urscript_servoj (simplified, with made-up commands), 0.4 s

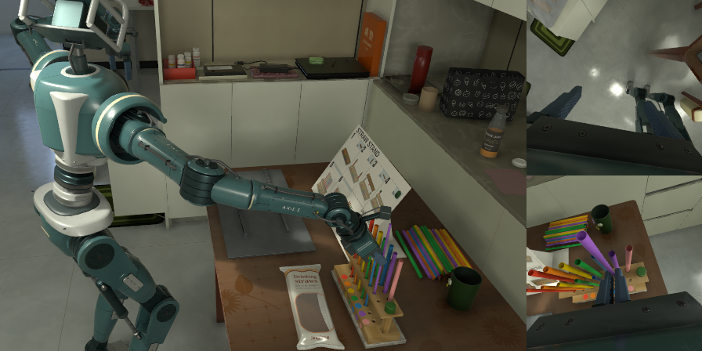R joints 63 96 -81 62 106 -36 -8, 387 -789 981, 56 -32 -76, -50 -87 0, 5. L joints 1 103 9 110 105 -95 21, 353 441 1096, 0 0 -100, 0 -100 0, 110. Torso joints 425. Base. Camera -463 -1267 1766, 58 63 -52, 75 -66 4
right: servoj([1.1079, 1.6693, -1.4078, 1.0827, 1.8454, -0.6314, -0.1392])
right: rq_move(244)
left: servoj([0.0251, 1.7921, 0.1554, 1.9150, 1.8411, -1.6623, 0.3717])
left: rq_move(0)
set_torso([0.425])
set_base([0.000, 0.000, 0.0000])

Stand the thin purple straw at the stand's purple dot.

right: servoj([1.0336, 1.6086, -1.5186, 1.0286, 2.0164, -0.4785, -0.2349])
right: rq_move(255)
